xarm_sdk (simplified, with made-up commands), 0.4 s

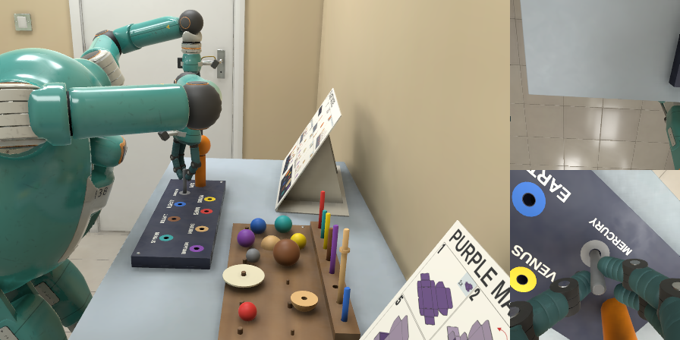R 299 199 72, -4 0 -100, -69 72 3, 8, tips 0 -9 146, 12 10 147, -12 22 146. L 283 460 216, 0 0 -100, 0 -100 0, 126, tips 0 75 145, 12 -74 147, -12 -74 147. Base. Camera 482 -1042 508, 0 95 -32, 100 1 3
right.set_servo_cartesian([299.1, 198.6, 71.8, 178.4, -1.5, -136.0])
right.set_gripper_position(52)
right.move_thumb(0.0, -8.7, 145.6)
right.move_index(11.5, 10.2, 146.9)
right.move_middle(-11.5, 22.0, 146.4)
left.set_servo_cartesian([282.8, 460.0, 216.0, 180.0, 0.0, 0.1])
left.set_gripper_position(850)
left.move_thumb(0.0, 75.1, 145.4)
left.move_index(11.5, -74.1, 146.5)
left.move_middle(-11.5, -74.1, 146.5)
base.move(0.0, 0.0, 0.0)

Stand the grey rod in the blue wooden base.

right.set_servo_cartesian([298.6, 198.5, 60.7, 178.4, -1.4, -136.0])
right.set_gripper_position(0)
right.move_thumb(0.0, -1.9, 142.8)
right.move_index(11.5, 1.5, 143.4)
right.move_middle(-11.5, 22.7, 146.4)
left.set_servo_cartesian([282.9, 459.9, 216.0, 180.0, 0.0, 0.1])
